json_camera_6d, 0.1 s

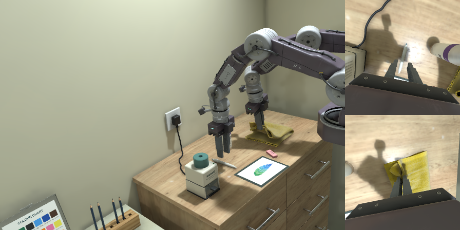R 398 50 1562, 27 82 51, 65 -54 53, 6. L 206 149 1394, 13 91 39, 69 -36 63, 33. Camera 762, -12 -91 -39
{"right": {"position": [0.398, 0.050, 1.562], "rotation": [-0.709, -0.193, 0.678, 0.653, -0.543, 0.528], "gripper": 0.006}, "left": {"position": [0.206, 0.149, 1.394], "rotation": [-0.711, -0.188, 0.677, 0.692, -0.360, 0.626], "gripper": 0.033}}

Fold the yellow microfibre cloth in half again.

{"right": {"position": [0.393, 0.063, 1.560], "rotation": [-0.709, -0.193, 0.678, 0.653, -0.543, 0.528], "gripper": 0.006}, "left": {"position": [0.206, 0.149, 1.394], "rotation": [-0.711, -0.188, 0.677, 0.692, -0.360, 0.626], "gripper": 0.033}}
